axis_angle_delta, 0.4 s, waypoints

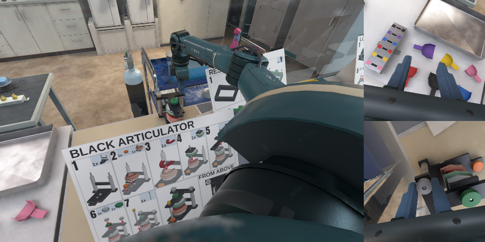R 521 -557 987, 0 -1 -100, -77 64 0, 24. L 541 388 1140, 68 -18 -71, -26 -97 0, 43. Base. Head -49 43. Camera 84 -63 1419, 48 -55 -69, -75 -66 0

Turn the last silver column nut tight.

right position: 0.0 0.0 0.0; gripper: 1.6
left position: 0.0 0.1 0.0
base: 0.0 0.0 0.0
head: 0.1 0.0
